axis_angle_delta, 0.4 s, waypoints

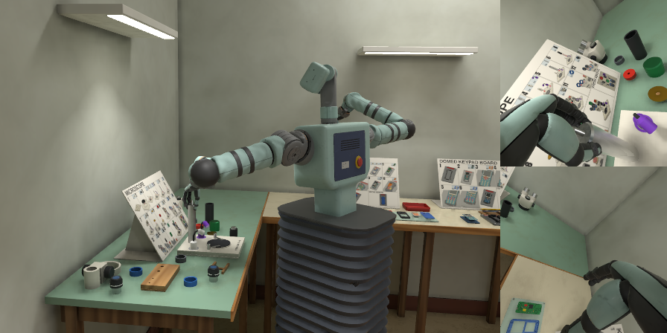R 302 -477 425, 0 0 -100, 100 6 0, 81, tips 13 -10 103, 18 89 104, 3 90 105. L 443 317 171, -1 1 -100, -100 5 1, 23, tips 13 -21 104, 18 -57 106, 3 -57 105. Base. Camera -829 1376 631, 66 -73 -17, -74 -67 2

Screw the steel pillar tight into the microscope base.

right position: 0.1 -0.1 0.0; rotation: -0.40 0.92 -0.05 0.2; thumb: 0.0 0.0 0.0; index: 0.0 0.0 0.0; middle: 0.0 0.0 0.0
left position: 0.0 0.1 0.0; rotation: -0.01 0.00 -1.00 46.3; gripper: 0.9; thumb: 0.4 -3.6 -1.7; index: -0.1 2.3 -0.8; middle: 0.1 1.6 -0.8
base: 0.0 0.0 0.0
